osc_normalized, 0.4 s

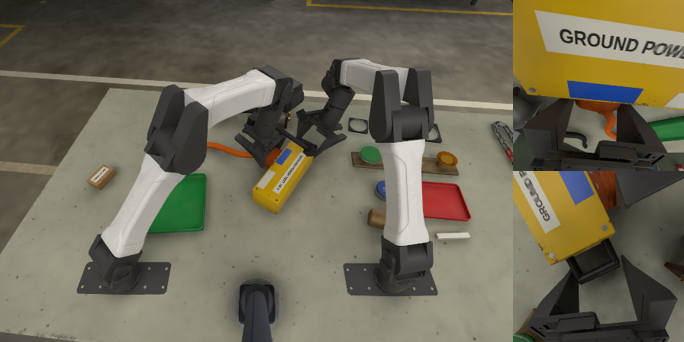R 436 -147 15, -25 33 -91, 76 65 3, 74. L 391 -35 23, 12 17 -98, -79 62 1, 70. Camera -88 0 635, 58 0 -82, 1 -100 0

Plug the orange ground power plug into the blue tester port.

[0.021, 0.014, 0.006, 0.001, -0.022, 0.009, -0.98, 0.006, -0.006, 0.000, 0.001, 0.000, -0.009, -0.58]
